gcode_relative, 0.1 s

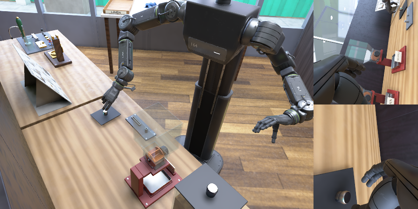R 420 -377 83, 20 -45 -87, 92 39 0, 42, tips 13 12 104, 20 66 105, 5 67 105, -8 34 56, -18 33 50. L 227 373 220, 72 -3 -69, -40 80 -45, 81, tips 13 10 103, 18 -89 104, 3 -90 105, -11 -90 102, -24 -88 86. Camera 998 377 880, -62 -45 -64, -62 78 5

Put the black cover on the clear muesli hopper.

T1 G91 G1 X0.0 Y0.0 Z0.0 A0.0 B0.1 C-0.2 S41.8
